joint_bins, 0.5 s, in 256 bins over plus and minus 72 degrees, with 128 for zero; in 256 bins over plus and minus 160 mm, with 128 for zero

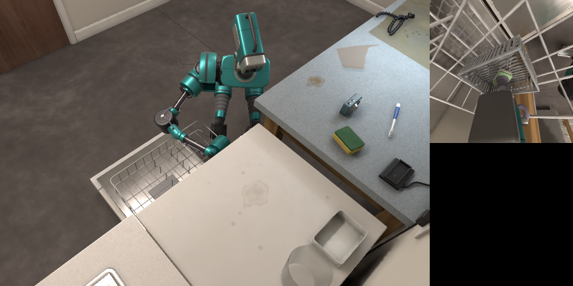R joints 113 36 -74 97 -110 81 -52, 523 -65 550, 17 17 -97, -92 -32 -22, 0. Torso joints 106. Camera 1295 -111 1870, -58 -1 -82, -5 100 3

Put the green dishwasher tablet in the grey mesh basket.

125 127 127 126 125 124 127 0 128
